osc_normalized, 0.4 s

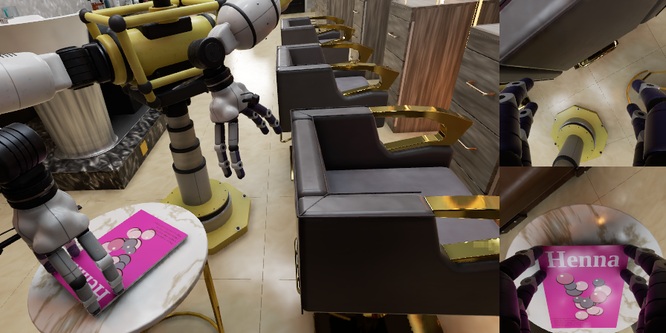R 617 -635 92, 0 0 -100, -98 -20 0, 169, tips 29 -96 235, 29 99 234, -29 99 234, -29 -98 234. L 577 -39 153, 20 23 -95, 22 -96 -19, 202, tips 29 117 234, 29 -117 234, -29 -117 235, -29 117 235. Camera 1274 -616 662, -66 52 -54, 67 74 -10

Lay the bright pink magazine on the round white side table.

[-0.003, -0.002, 0.000, 0.000, 0.000, 0.000, -0.53, 0.000, 0.000, 0.000, 0.000, 0.000, 0.000, 0.000, 0.000, 0.000, 0.000, 0.000, 0.000, 0.003, 0.020, -0.001, 0.000, 0.000, 0.000, -1.00, 0.000, 0.000, 0.000, 0.000, 0.000, 0.000, 0.000, 0.000, 0.000, 0.000, 0.000, 0.000]
